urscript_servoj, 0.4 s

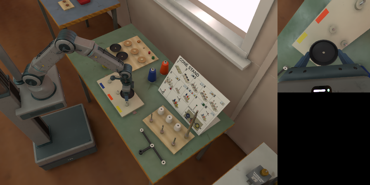R joints 23 40 -2 92 2 48 0, 570 -229 83, 0 1 -100, 43 90 1, 93. Torso joints 435. Base. Camera 339 -1008 1236, 21 54 -82, 93 -37 0
servoj([0.4057, 0.7008, -0.0305, 1.6019, 0.0423, 0.8424, -0.0082])
rq_move(38)
set_torso([0.435])
set_base([0.000, 0.000, 0.0000])

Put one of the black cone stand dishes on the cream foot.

servoj([0.4902, 0.7328, -0.0340, 1.5910, 0.0433, 0.8223, -0.0954])
rq_move(62)
